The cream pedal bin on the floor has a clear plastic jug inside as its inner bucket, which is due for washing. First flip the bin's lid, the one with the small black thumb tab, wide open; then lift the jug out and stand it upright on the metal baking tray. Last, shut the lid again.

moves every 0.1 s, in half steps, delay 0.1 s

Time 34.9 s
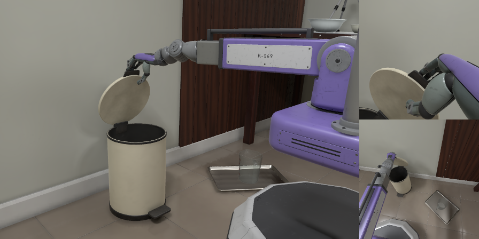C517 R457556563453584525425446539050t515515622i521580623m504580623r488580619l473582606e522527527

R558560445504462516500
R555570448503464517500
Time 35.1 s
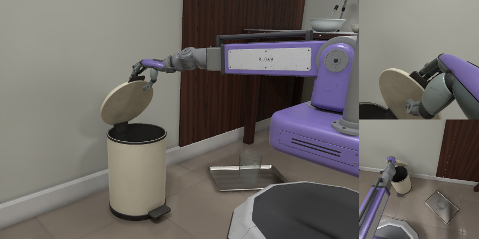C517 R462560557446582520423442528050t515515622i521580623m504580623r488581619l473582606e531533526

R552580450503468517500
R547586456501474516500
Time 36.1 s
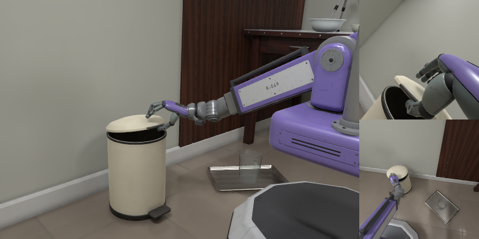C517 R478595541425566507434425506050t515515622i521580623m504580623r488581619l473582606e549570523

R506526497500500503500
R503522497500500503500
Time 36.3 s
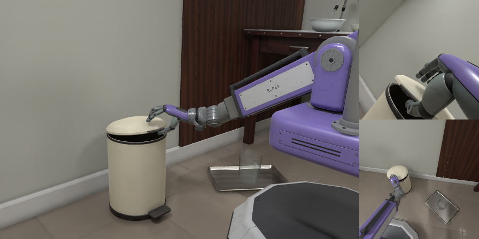C517 R479598540424565508436424506050t515515622i521580623m504580623r488580619l473582606e549574522

R501518499
R501514499
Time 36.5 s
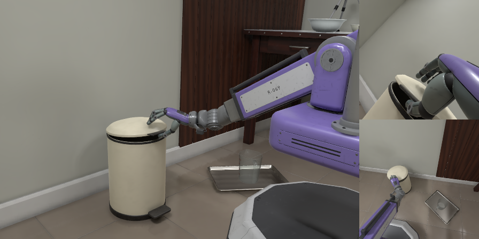C517 R479601540424564508436423506050t515514622i521580623m504580623r488580619l473582606e550576522

R503512497500500503500
R501510499t500502500
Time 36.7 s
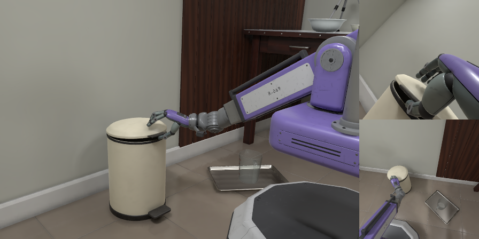C517 R479602540423564508437423506050t515514622i521580623m504580623r488580619l473582606e550578522

R503510500
R503508500
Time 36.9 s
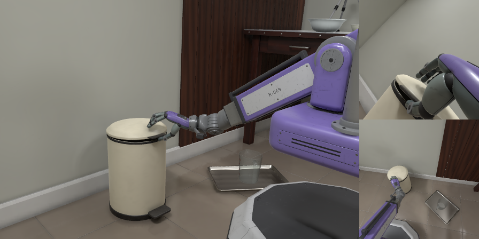C517 R479604540422563508438422506050t515514622i521580623m504580623r488580619l473582606e550580522

R501508499
R500508500
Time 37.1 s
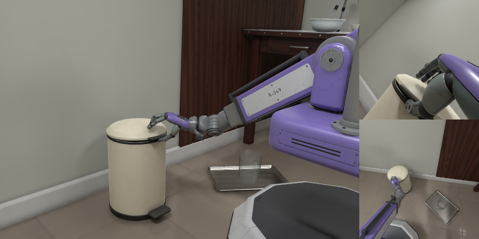C517 R479605540422563508438422506050t515515622i521580623m504580623r488580619l473582606e550581522

R500508500500500503500
R501506499
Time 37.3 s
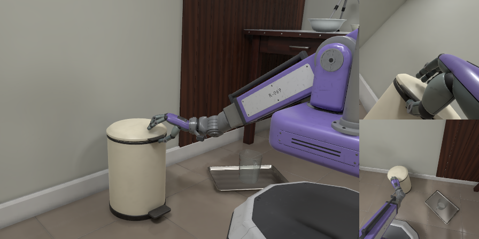C517 R479606539422563508438422506050t515515622i521580623m504580623r488581619l473582606e550582522

R501506499
R500506500
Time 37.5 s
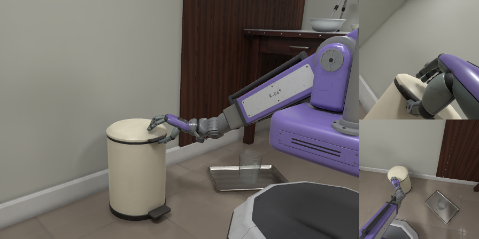C517 R479606539422562508439421506050t515515622i521580623m504580623r488580619l473582606e550583522

R501508501t499500500
R501508501t500499500
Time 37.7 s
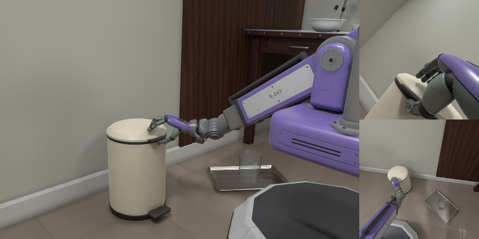C517 R479607539422562508439421506049t515516622i521580623m504580623r488580619l473582606e550584522

hold
hold
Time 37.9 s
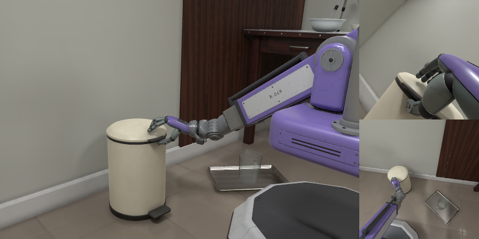C517 R479608539422562508439421506049t515516622i521580623m504580623r488581619l473582606e550584522

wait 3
R500500500
hold
R499500499
hold
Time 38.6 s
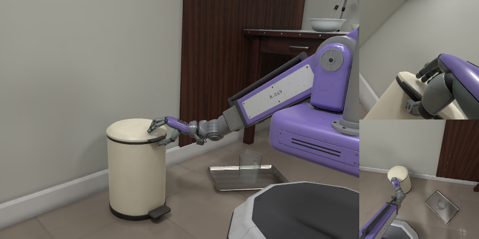C517 R479609539422562508439421506050t515515622i521580623m504580623r488581619l473582606e550585522

hold
hold
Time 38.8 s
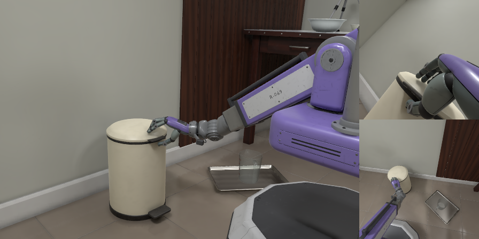C517 R479609539422562508439421506050t515515622i521580623m504580623r488580619l473582606e549585522

R514500489
R530500476
